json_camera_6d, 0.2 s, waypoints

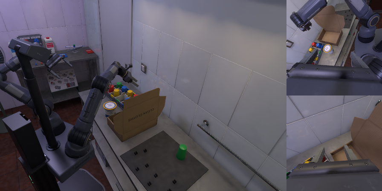R -55 -102 1466, 69 50 51, 18 57 -80, 64. L -557 -172 1275, 70 66 26, -54 73 -42, 110. Base. Camera 1982, 6 -82 -57
{"right": {"position": [-0.055, -0.102, 1.466], "rotation": [0.696, -0.651, -0.304, 0.181, 0.568, -0.803], "gripper": 0.064}, "left": {"position": [-0.557, -0.172, 1.275], "rotation": [0.471, -0.150, -0.869, -0.537, 0.733, -0.417], "gripper": 0.110}, "base": [0.000, 0.000, 0.000]}

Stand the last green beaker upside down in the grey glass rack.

{"right": {"position": [-0.024, -0.117, 1.418], "rotation": [0.702, -0.628, -0.336, 0.121, 0.570, -0.813], "gripper": 0.064}, "left": {"position": [-0.557, -0.172, 1.275], "rotation": [0.471, -0.150, -0.869, -0.536, 0.734, -0.417], "gripper": 0.110}, "base": [0.000, 0.000, 0.000]}
